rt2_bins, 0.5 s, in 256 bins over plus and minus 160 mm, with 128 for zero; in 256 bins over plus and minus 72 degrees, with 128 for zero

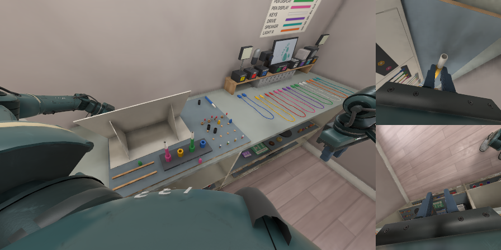R 498 -306 186, 2 -30 -96, -61 75 -25, 28. L 419 588 56, 46 -42 -78, 66 75 -1, 15. Base. Head 25 46. Camera 102 34 557, 63 29 -72, 42 -91 0

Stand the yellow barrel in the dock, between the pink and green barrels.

0 128 128 128 128 128 128 189 180 78 184 136 136 108 254 128 128 128 128 128
